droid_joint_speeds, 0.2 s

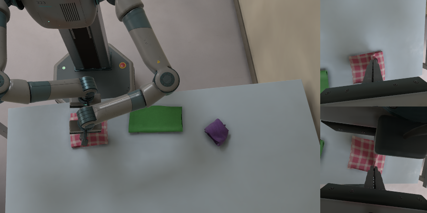R joints 96 -2 -115 105 -94 78 -77, 486 47 893, 13 -23 -97, 5 -97 23, 3. L joints 75 29 -86 102 79 -76 -103, 588 49 896, 2 -23 -97, 8 -97 23, 2. Torso joints 747. Base. Camera 1014 321 2430, -34 5 -94, 6 100 3

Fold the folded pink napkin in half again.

[-0.17, -0.35, -0.07, -0.41, 0.01, 0.08, -0.05, 1.00, -0.18, 0.29, 0.01, 0.05, -0.05, 0.21, -0.25, 1.00, 0.000, 0.000, 0.000, 0.00]
